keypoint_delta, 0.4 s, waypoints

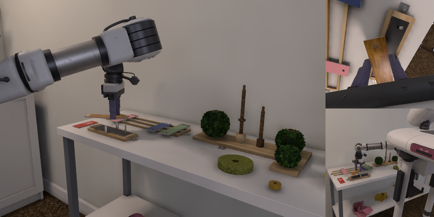R -178 255 996, -1 100 0, -13 0 -99, 41. Base. Camera 1105, 0 23 97, 100 0 0

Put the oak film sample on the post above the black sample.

R506500475523500479477499519 B500500500
